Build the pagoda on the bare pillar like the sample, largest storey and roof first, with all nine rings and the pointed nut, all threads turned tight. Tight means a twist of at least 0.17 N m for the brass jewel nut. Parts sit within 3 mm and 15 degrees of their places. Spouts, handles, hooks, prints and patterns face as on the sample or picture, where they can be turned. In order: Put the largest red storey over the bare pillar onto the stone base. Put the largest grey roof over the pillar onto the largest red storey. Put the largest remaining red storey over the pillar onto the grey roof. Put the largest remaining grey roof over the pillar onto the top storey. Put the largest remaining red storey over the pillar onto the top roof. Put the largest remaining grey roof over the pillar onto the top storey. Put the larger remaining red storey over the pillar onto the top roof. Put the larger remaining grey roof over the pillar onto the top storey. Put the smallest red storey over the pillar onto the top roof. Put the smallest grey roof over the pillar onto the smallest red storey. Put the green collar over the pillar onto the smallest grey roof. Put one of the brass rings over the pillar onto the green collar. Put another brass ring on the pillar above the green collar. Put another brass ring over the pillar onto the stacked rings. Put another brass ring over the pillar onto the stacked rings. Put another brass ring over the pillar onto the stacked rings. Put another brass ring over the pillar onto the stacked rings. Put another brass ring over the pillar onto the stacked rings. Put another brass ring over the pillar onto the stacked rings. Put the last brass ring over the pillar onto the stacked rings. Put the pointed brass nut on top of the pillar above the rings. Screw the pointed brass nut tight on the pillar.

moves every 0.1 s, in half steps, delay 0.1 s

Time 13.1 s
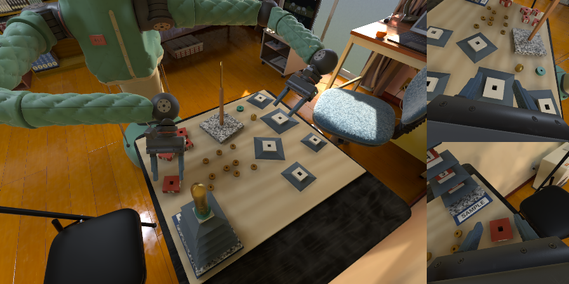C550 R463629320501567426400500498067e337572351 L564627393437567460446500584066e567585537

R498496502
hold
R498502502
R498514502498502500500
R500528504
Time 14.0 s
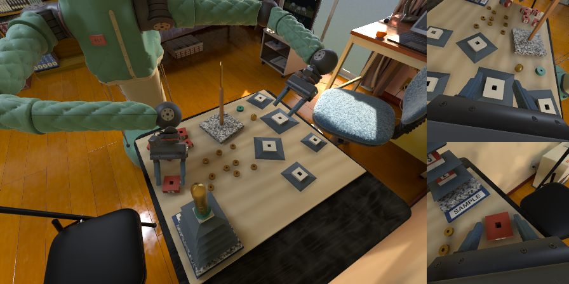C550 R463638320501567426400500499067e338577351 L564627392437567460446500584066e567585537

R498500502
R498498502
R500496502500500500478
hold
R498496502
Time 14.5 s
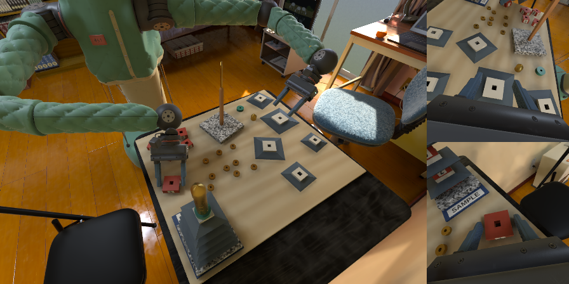C550 R463639320501567426400500499067e338578351 L564627393437567460446500584066e567585537

hold
hold
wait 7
R498492502
R500480506
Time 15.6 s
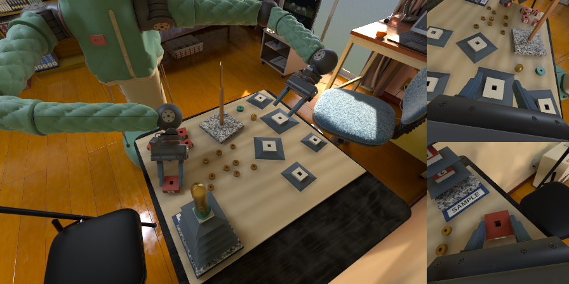C550 R463639320500567426400500499051e338578351 L564627393437567460446500584066e567585537

R505464512500498500500
R513442527500496500500e518472503
R518424541500490500500e518460503 Le505482486
R524412549500484500500
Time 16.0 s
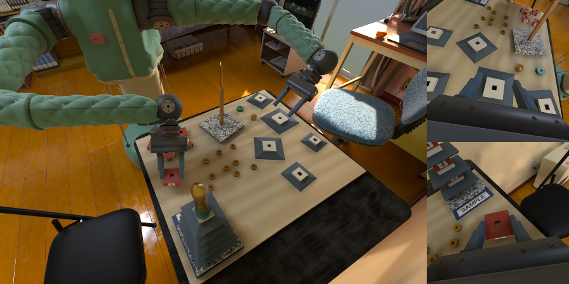C550 R465630324502567426400500497051e339574351 L564626392437567460446500584066e567584537

R527410555500480500500
R529402558500478500500
R527408561500476500500
R527408561500476500500e518452507
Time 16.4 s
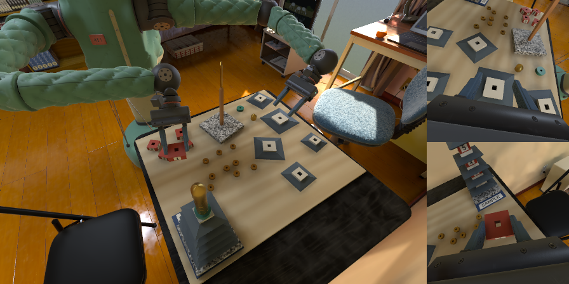C550 R471611336513567427402499482051e340564351 L564627393437567460446500584066e567584537

R529410564500478500500
R529412564500478500500
R531412566500478498500
R531412566500478498500
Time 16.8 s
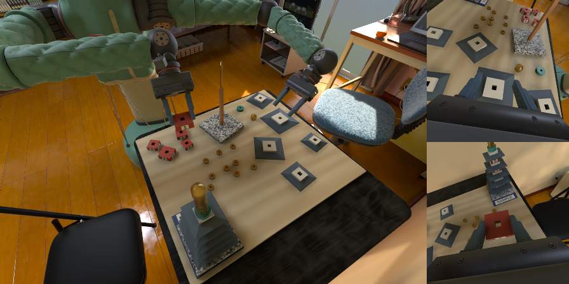C550 R478593349525567430406499465051e342553353 L564627393437567460446500584066e567585537

R533416568500478500500
R536420570500478500500e533460514
R542422572500476500500
R548430573500476500500
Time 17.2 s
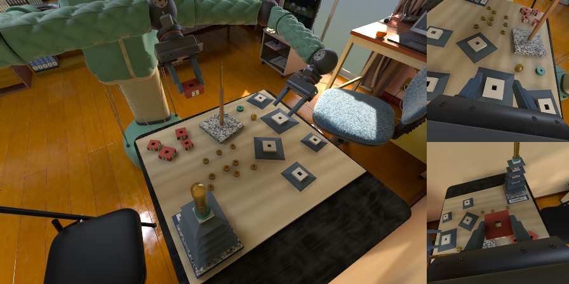C550 R486575363537567435413500451051e346544355 L564627393437567460446500584066e567584537

R556442575500478500500
R564460573500480498500
R567476568500482498500
R554488549500488500500
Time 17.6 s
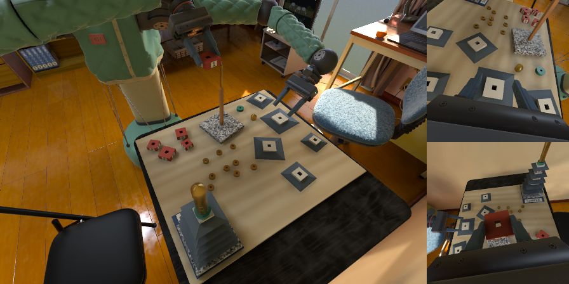C550 R499565379546567442422500437051e356538359 L564627393437567460446500584066e567584537

R536496532500492500500
R517500517 L496494502
R506500506
hold
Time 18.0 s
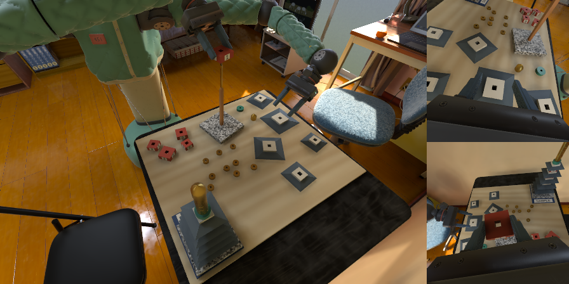C550 R506565385549567444425500434051e365537362 L564627392437567460446500584066e567584537

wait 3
R498496502
hold
hold
R496500502500500498500 L498504502
R496506502 L498514502
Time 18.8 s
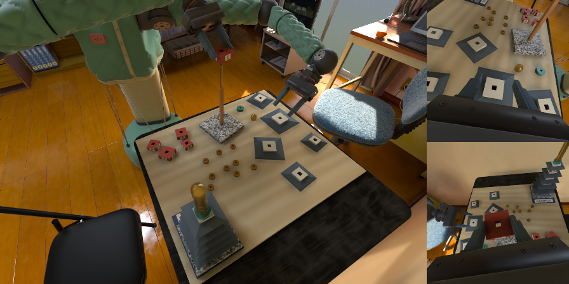C550 R506565385549567444425500434051e365538362 L564627393437567460446500584066e567584537

R498514502 L498528500
R498518502 L500536500
R498526502 L500534502
R498536502 L498524502
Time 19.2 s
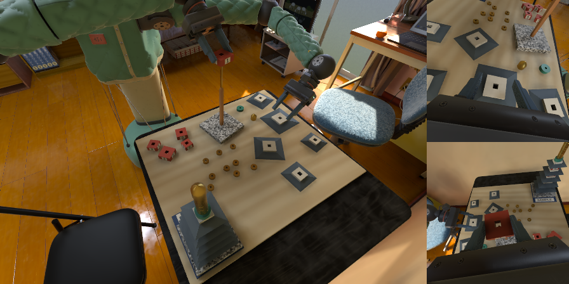C550 R506568385549567444425500434051e365540362 L564633392437567460446500584066e567584537

R498558502e510532497 L496510502e505496486
R496580502 L496504502500500500479e503502486
R496580504 L498500502
R498566502
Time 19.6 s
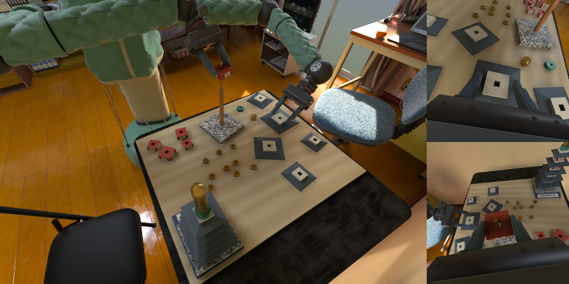C550 R506581385549567444425500434051e365545361 L564637392437567460446500584066e567585536

R498556502
R498552502
R498566502
R498582504e510548499 L498494502500500500495
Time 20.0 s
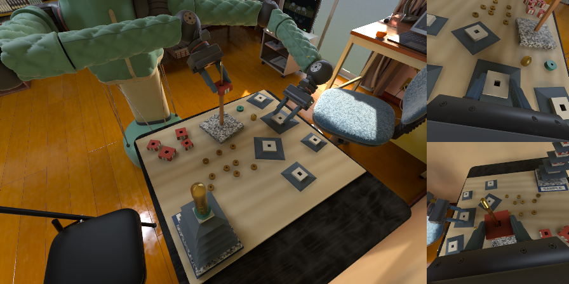C550 R506595385549567444425500434051e366553359 L564637392437567460446500584049e567585536

R498594502
R498596502 L496494502
R498598502 L494486502
R498592504e514560505 L490474501
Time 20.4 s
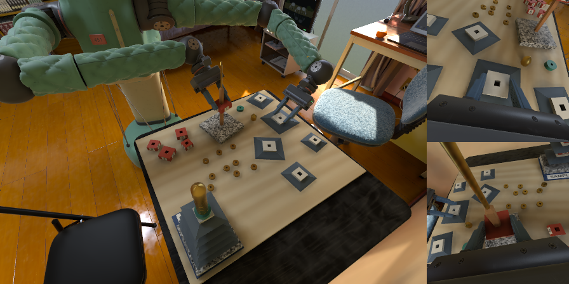C550 R506615385549567444425500434051e367564359 L564637392437567460446500584049e567586536

R498578504e512546505 L482454499
R498556502 L474436499498498500500
R498532502 L468422498500496500500
R498514502 L462408494
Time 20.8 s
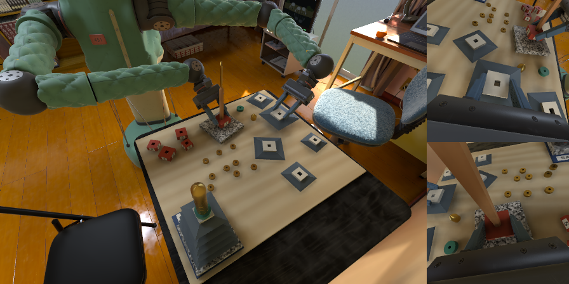C550 R506633385550567444425500434051e368574359 L561629392438567460446500584049e567587538

R498504502 L458406494500498500500e505480490
R498500502500500500517 L458410494500496500500
L456408496500494500500
L456408496
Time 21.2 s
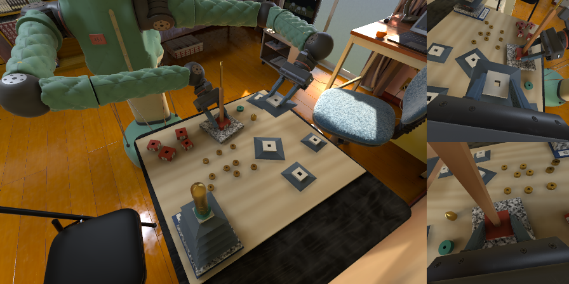C550 R506635385549567444425500434053e369575360 L552608390439567458443500582049e567586537

L456408498498496502500
R496494502 L454410498500496502500
R490488509500498500500 L452410500500496500500
R483478517500496500500 L452408500500496500500
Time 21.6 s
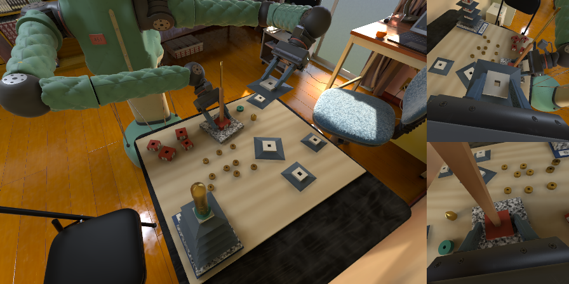C550 R506635385549567444425500434068e368575360 L545592389440567456440500580049e567585536

R473458523500492498500 L450412501500496500500
R465438520500484500495 L446414503500496500500
R454434500500480500500 L440420503498496500500
R445442475500480500500e423462476 L434428503498496502500
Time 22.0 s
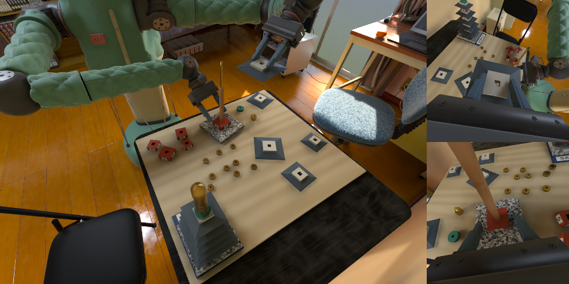C550 R501627389553567448430500429068e363571357 L534574389442567454438500578049e569580532

R432460450500478500500e397466473 L424446498500496502500
R421478438500474500500e379482474 L414462494500496500500
R415498434500472500500e369498477 L414484490500496500500
R417508434500474500500e377502486 L423494486
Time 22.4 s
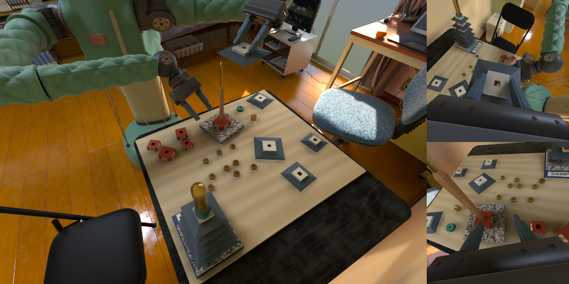C550 R487619380561567458443500418063e340564351 L518562388444567452435500576049e570575528

R419520436500474500500e380504492 L442504489
R421524436500474500500e386500498 L462504494500498500500
R423528436500478500500e396496503 L476500499
R427532438500482500500e414502506 L486502499
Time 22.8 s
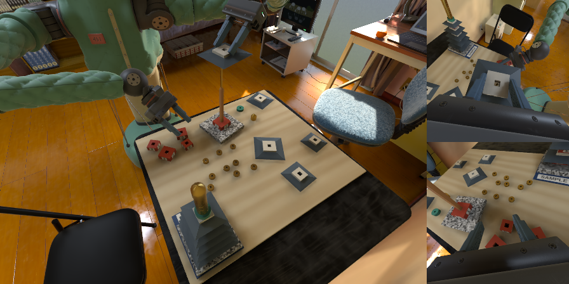C550 R470623365568567470460500408063e313563349 L506563385445567451434500575049e570569526

R443524447500488500500e438498507
R458520462e462502504
R475516479e484506503
R487498487
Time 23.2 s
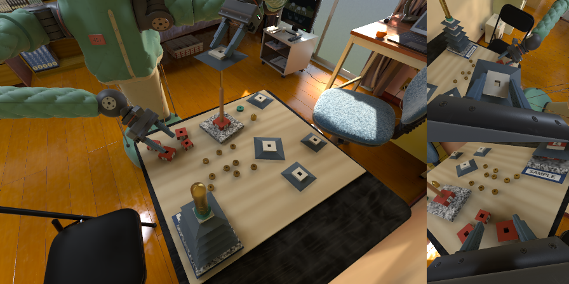C550 R458629354571567477469500405063e297563351 L504564385445567451433500575049e570569525

hold
hold
R498498502
hold
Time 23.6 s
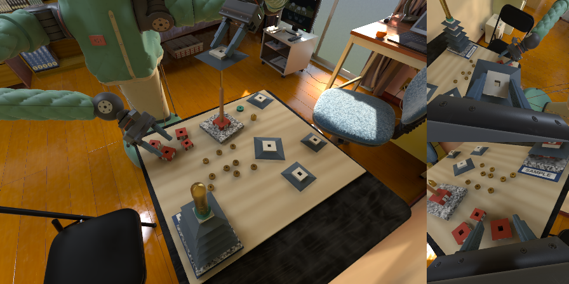C550 R456630352571567477469500405063e295563351 L504563385445567451434500575049e570569525

hold
hold
R500510502 L498500502
R498522502 L498506502
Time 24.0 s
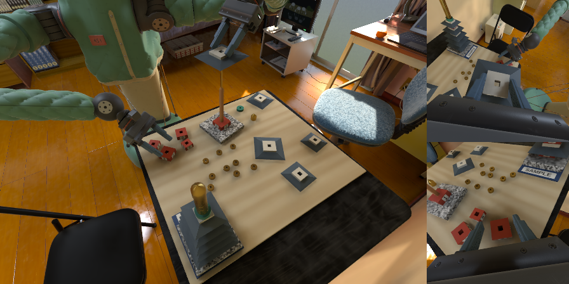C550 R456630352571567477469500405063e295563351 L504563385445567451434500575049e570569525

R498536502e510528497 L498512502
R498538502 L496516502
R498528502 L496524504
R498518502500500500478 L498538504
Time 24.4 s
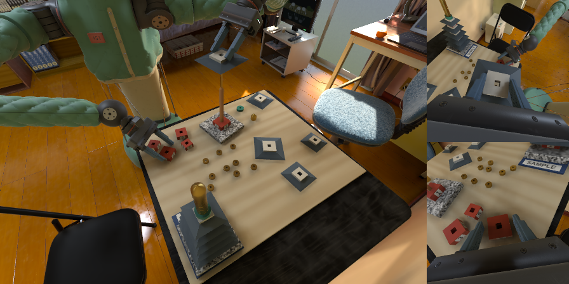C550 R456638352571567477469500405063e296568351 L504567385445567451434500575049e570569526

R500502502 L498554502
L498572502
L498578502
L498570502
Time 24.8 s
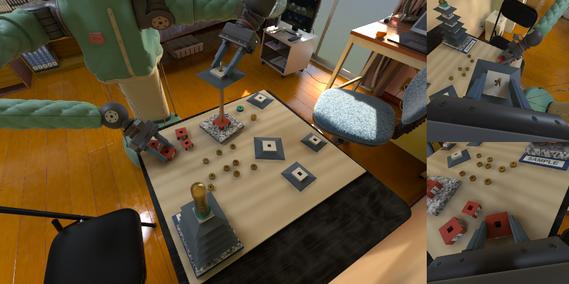C550 R456639352571567477469500405046e296570351 L504581385444567451434500575049e569574529

L498554502
L498546502
L498556502
R498496502 L498572502
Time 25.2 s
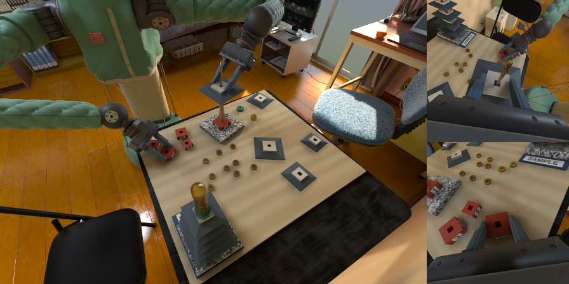C550 R456639352571567477469500405046e296570351 L504595385445567451434500575049e569579532

R498488502 L498586502e502502508
R500478502500502500500 L498590502e502496506
R504462506e514478499 L498596502e502494500
R511446511500504500500e520468497 L498586502e502490494
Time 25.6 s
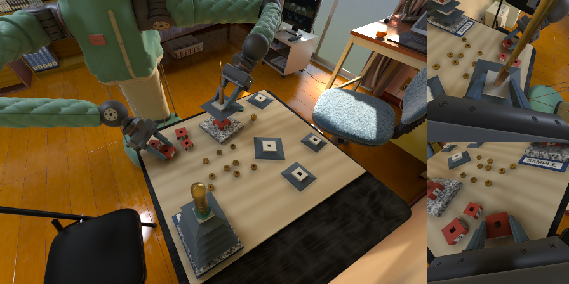C550 R457636352570567476468500405046e296570351 L504613385444567451434500575049e568581533

R517434519500510500500e532468498 L498572504
R523424523500514500500e536466496 L500550502
R527418525498514500500e544462496 L500530502e503494486
R531420526498512500500e550458499 L498512502
